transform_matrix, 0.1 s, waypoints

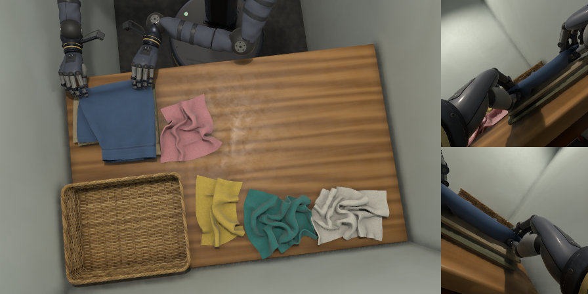R 576 -348 53, 76 27 -59, 55 20 81, 0, tips 21 45 122, 24 61 126, 4 59 126, -13 54 122, -28 55 109. L 504 -166 54, 81 -1 -59, -59 1 -81, 0, tips 20 -46 121, 21 -64 127, 4 -58 125, -12 -51 122, -28 -53 109. Base. Camera 765 191 1169, -9 -2 -100, -22 98 0
right matrix: -0.337 0.554 0.761 0.576 0.941 0.200 0.271 -0.348 -0.002 0.808 -0.589 0.053; gripper: 0.000; thumb: 0.021 0.045 0.122; index: 0.024 0.061 0.126; middle: 0.004 0.059 0.126; ring: -0.013 0.054 0.122; little: -0.028 0.055 0.109
left matrix: -0.018 -0.586 0.810 0.504 -1.000 0.012 -0.014 -0.166 -0.002 -0.810 -0.586 0.054; gripper: 0.000; thumb: 0.020 -0.046 0.121; index: 0.021 -0.064 0.127; middle: 0.004 -0.058 0.125; ring: -0.012 -0.051 0.122; little: -0.028 -0.053 0.109
base: 0.000 0.000 0.000

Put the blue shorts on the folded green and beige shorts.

right matrix: -0.337 0.554 0.762 0.576 0.941 0.200 0.271 -0.348 -0.002 0.808 -0.589 0.055; thumb: 0.015 0.036 0.124; index: 0.021 0.060 0.125; middle: 0.004 0.060 0.125; ring: -0.013 0.060 0.121; little: -0.028 0.062 0.109
left matrix: -0.027 -0.587 0.809 0.502 -1.000 0.014 -0.022 -0.166 0.002 -0.809 -0.587 0.056; thumb: 0.016 -0.035 0.124; index: 0.021 -0.058 0.125; middle: 0.004 -0.060 0.125; ring: -0.012 -0.060 0.121; little: -0.027 -0.060 0.109
